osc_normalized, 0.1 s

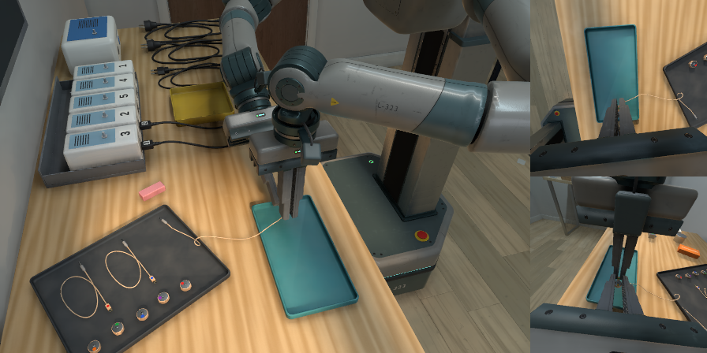R 508 452 60, -8 83 -55, 100 9 0, 15. L 506 481 55, 2 1 -100, 100 7 2, 5. Camera 673 958 605, -19 -71 -68, -97 26 0

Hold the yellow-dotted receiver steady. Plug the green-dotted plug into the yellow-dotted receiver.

[0.000, 0.000, 0.000, 0.000, 0.000, 0.000, 0.99, 0.000, 0.000, 0.000, 0.000, 0.000, 0.000, 1.00]
